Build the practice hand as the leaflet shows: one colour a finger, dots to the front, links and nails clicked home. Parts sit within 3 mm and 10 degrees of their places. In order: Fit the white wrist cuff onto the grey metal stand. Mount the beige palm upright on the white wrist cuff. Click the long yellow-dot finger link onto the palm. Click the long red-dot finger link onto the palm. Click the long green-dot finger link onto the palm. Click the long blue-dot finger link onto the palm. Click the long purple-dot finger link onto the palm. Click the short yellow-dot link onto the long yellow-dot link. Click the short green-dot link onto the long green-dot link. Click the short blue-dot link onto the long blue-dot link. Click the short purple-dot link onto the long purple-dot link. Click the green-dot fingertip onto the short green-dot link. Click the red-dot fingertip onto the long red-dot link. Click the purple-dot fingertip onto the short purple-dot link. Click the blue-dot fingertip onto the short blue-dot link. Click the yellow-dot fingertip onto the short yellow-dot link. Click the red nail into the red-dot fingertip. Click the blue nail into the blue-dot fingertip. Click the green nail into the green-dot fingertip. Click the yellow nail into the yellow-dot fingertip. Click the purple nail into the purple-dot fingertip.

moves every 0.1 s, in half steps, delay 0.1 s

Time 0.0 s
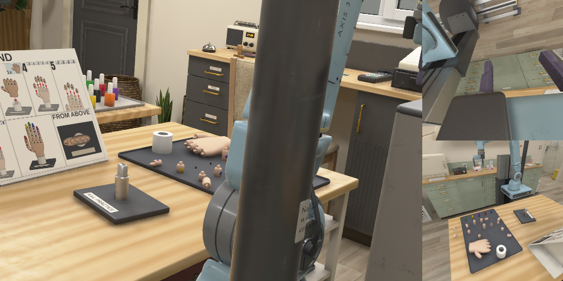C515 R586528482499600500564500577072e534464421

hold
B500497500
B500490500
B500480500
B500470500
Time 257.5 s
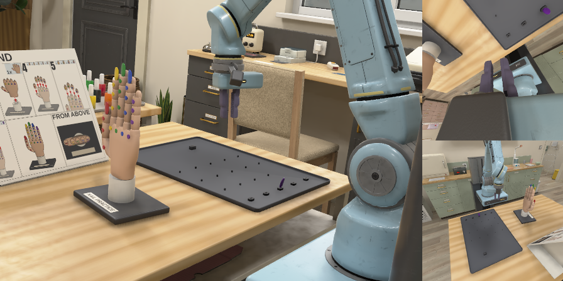C515 R512567554506600494590497544013e549470503

R543528518498432504500
R542528516498432504500
R543526515498432504500
R543526515500432506500
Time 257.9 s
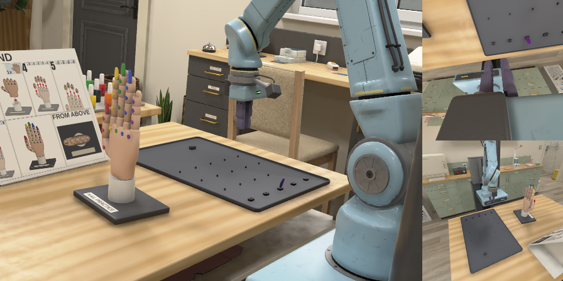C515 R521573557505600495557501582013e553470507

R543528515500434506500
R545528516500434503500
R542528516500434503500
R542528516500432503500
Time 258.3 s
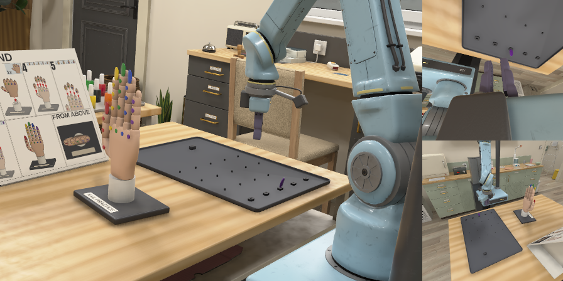C515 R531579561504600497510503599013e557470512

R543530515501432504500
R543530515501432504500
R543530515500434503500
R543530515500436503500
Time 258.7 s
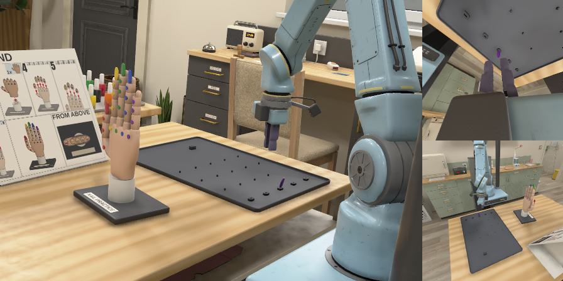C515 R540586564502600499460502592013e563472518

R547538516500440503500
R549544518501446501500
R532548511501466501500
R514548503501484501500
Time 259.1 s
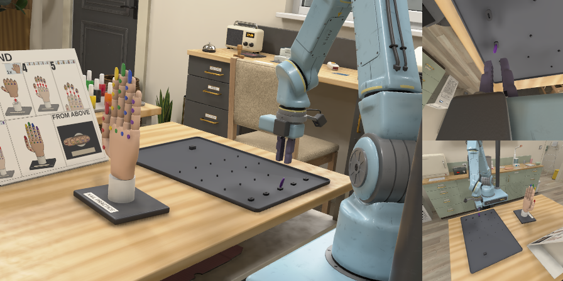C515 R550595568500600499426501567013e569475526

R503536503
R501522501
R500508500500500500500
hold
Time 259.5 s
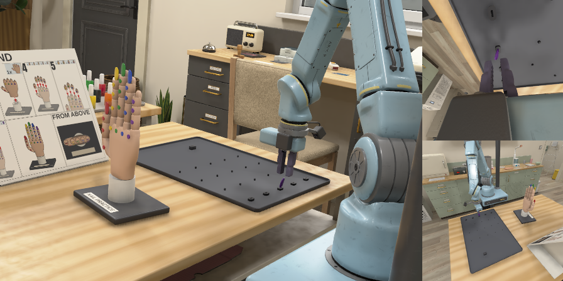C515 R551601568500600500423500564013e569479532

hold
hold
R500510500
R499520501
R494522505
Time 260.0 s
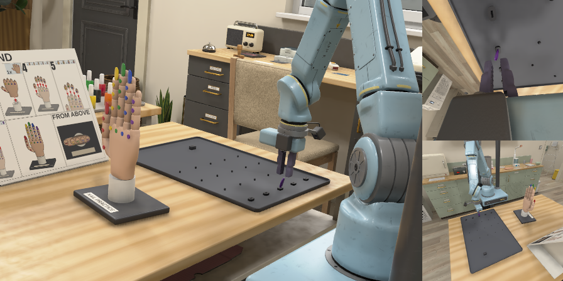C515 R550602568500600500423500564013e569479533

R490516507
R490508507
R493502507
hold
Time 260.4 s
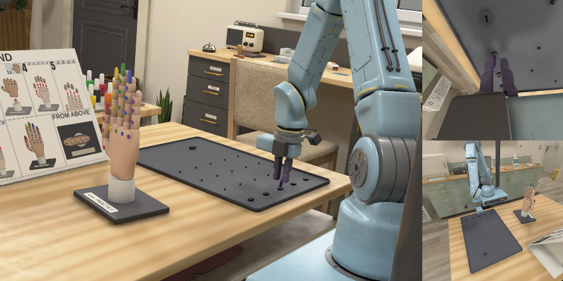C515 R549606569500600500423500564013e567482536

R499500501
R500500500500500500487
hold
hold
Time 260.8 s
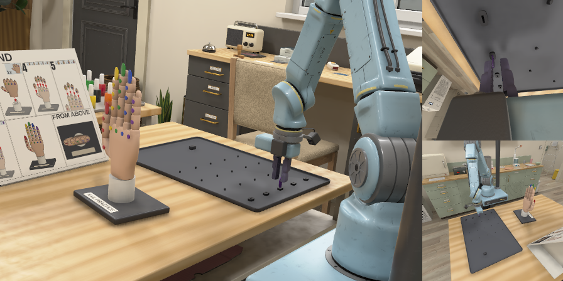C515 R548606570500600500423500564013e566482536

hold
hold
hold
hold
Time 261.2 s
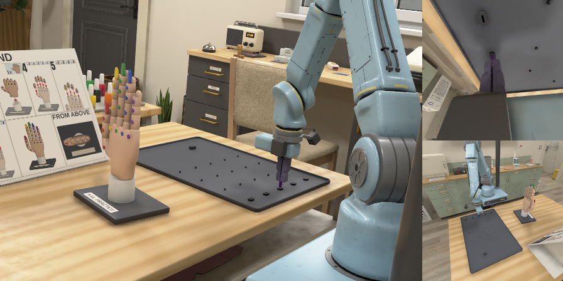C515 R548606570500600500423500564001e566482536

hold
R500488500
R499474499
R490456492500504500500
R475444485500512500500
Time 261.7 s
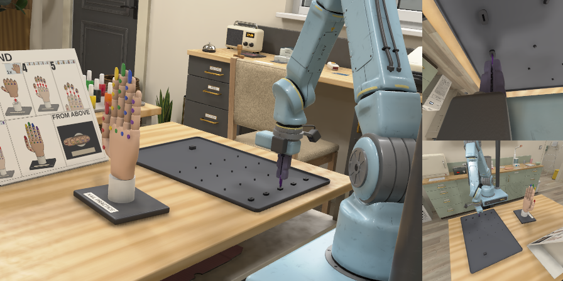C515 R548603570500600500423500564001e567480534

R448432469500528500500
R426428454500544500500
R415428448501554499500
R409426445501558499500
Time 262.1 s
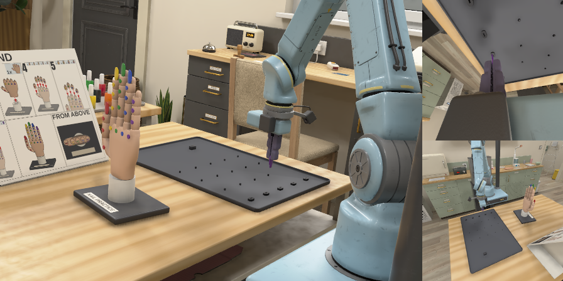C515 R538589563500600500437500578001e564473521

R405426443500560500500
R406428442500560500500
R408430443500560500500
R405430443500560500500
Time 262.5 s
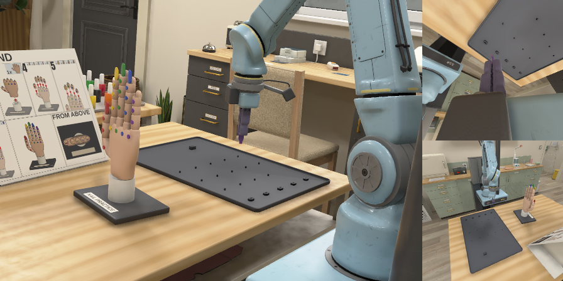C515 R518573551501600501477499597001e558467505

R405430443500560500500
R405432443500560500500
R406432442501560499500
R402432440503562500500
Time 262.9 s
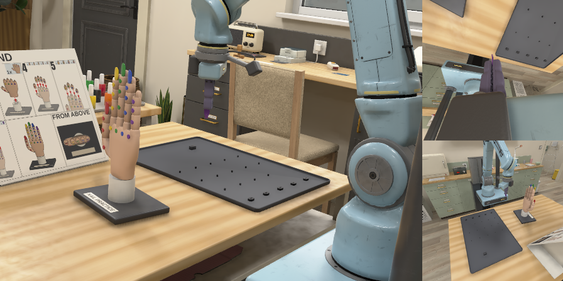C515 R498558538501600501522499598001e555466496

R402434440501562501500
R405436443501558501500
R411446446500548500500
R422460452500536500500
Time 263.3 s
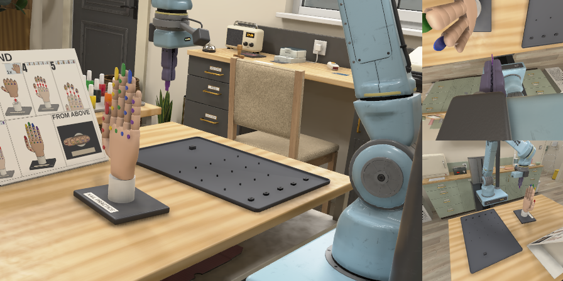C515 R477543525502600502563497578001e548468493

R449496471500522500500
R476528489500510500500
R493532498
R499522501
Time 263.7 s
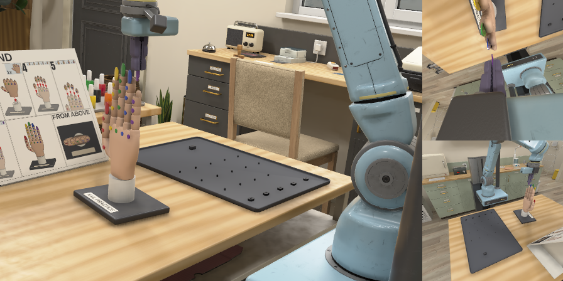C515 R465540518503600502576497565001e540470492

hold
hold
hold
R500508500
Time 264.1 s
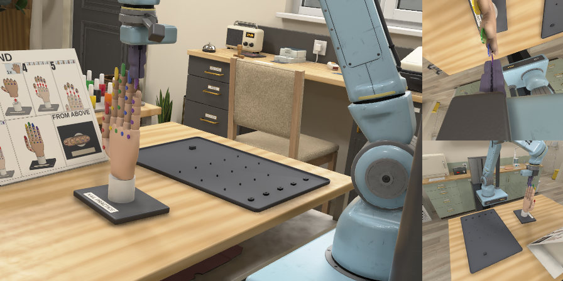C515 R465543518503600501576497565001e539471493

R500514500500498500500
R500516500
R500512500
R503512500500496500500
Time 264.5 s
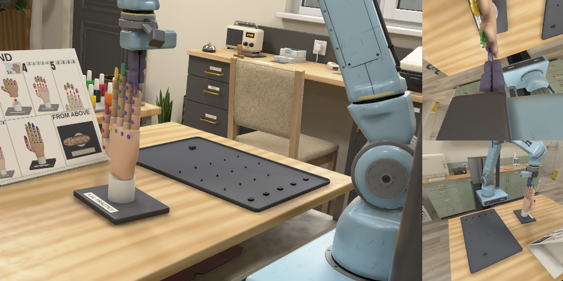C515 R465546518503600501576497565001e538471493

R503512500500492500500
hold
R499504501
R497504503500508500500
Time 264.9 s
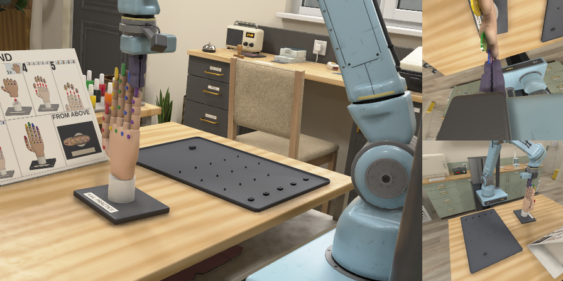C515 R465548518503600501573497568001e538471493

R497502500500516500500
R499502499
R500504497
R500506500500496500500
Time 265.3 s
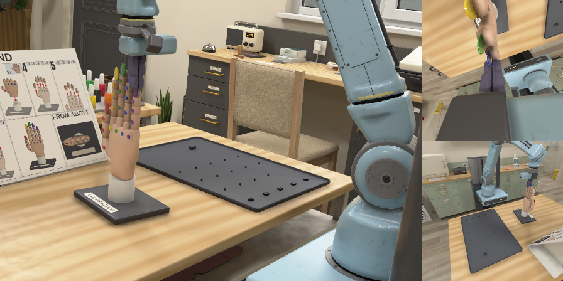C515 R465548518503600501578497562001e538471493

R501508501500492500500
R501512501
R500516500500498500500
R500518500
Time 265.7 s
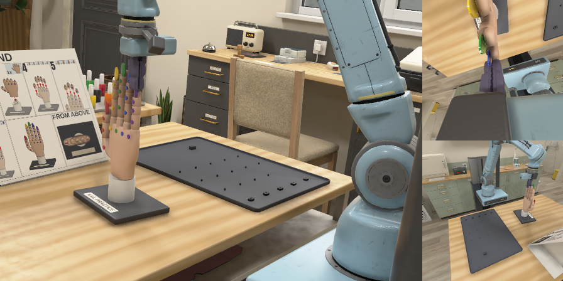C515 R465549518502600502576497565001e538471493

hold
hold
R501508501
R501500501499500499510
R500498500499500499507
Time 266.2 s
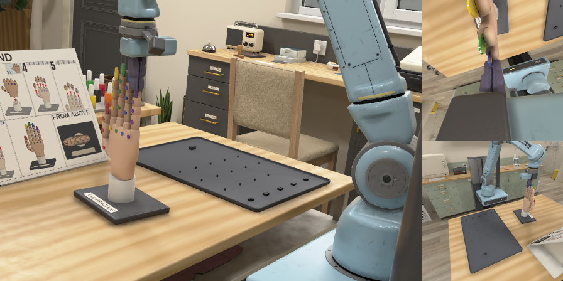C515 R465549518502600502576497565001e538471493

R500498500500500500500
hold
R500500500
R496500498
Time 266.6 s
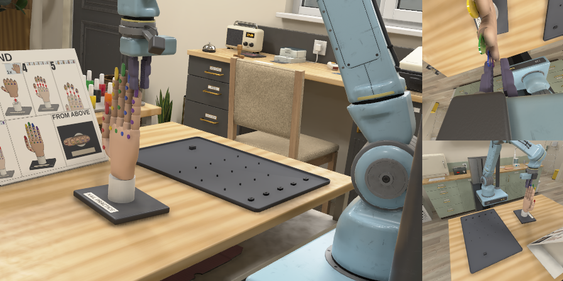C515 R465549518502600501576497565013e538471493

R493500495
R493500495
hold
hold
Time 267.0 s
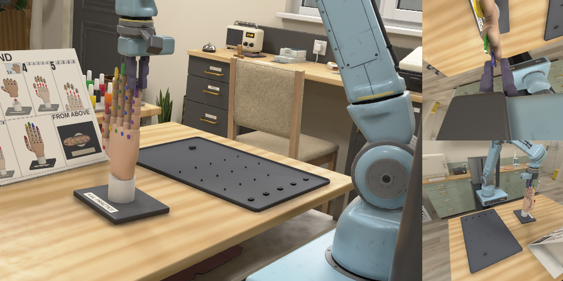C515 R464548517502600501576497565013e537472493

hold
R501486499
R504466499
R520446498
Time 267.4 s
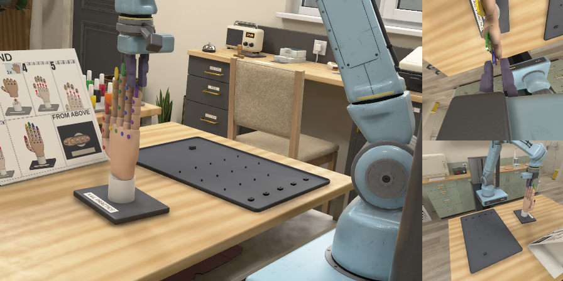C515 R464546517502600501576497565013e538471493

R538436498
R557430494499498501500
R568430492497498500537
R563442494
